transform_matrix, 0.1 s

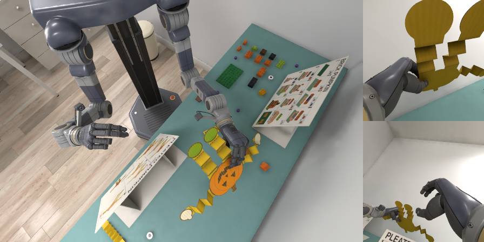R 492 -141 400, 43 87 -24, 28 13 95, 42, tips 15 18 124, 24 76 125, 6 75 125, -10 40 66, -22 39 59. L 706 158 265, 78 -33 -54, -62 -25 -74, 0, tips 15 -39 124, 23 -49 125, 6 -49 125, -10 -40 60, -20 -39 54. Base. Camera 732 -27 920, -36 12 -93, 41 91 -4
right matrix: -0.861 0.275 0.428 0.492 0.473 0.126 0.872 -0.141 0.186 0.953 -0.239 0.400; gripper: 0.042; thumb: 0.015 0.018 0.124; index: 0.024 0.076 0.125; middle: 0.006 0.075 0.125; ring: -0.010 0.040 0.066; little: -0.022 0.039 0.059
left matrix: -0.106 -0.619 0.779 0.706 -0.911 -0.254 -0.325 0.158 0.399 -0.744 -0.537 0.265; gripper: 0.000; thumb: 0.015 -0.039 0.124; index: 0.023 -0.049 0.125; middle: 0.006 -0.049 0.125; ring: -0.010 -0.040 0.060; little: -0.020 -0.039 0.054
base: 0.000 0.000 0.000

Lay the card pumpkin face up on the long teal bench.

right matrix: -0.861 0.276 0.428 0.492 0.474 0.128 0.871 -0.140 0.185 0.953 -0.241 0.400; gripper: 0.041; thumb: 0.015 0.019 0.124
left matrix: -0.106 -0.618 0.779 0.706 -0.910 -0.255 -0.326 0.159 0.400 -0.743 -0.536 0.265; thumb: 0.019 -0.069 0.108; index: 0.019 -0.033 0.118; middle: 0.004 -0.034 0.116; ring: -0.010 -0.041 0.059; little: -0.019 -0.038 0.054
base: 0.016 -0.022 -0.006
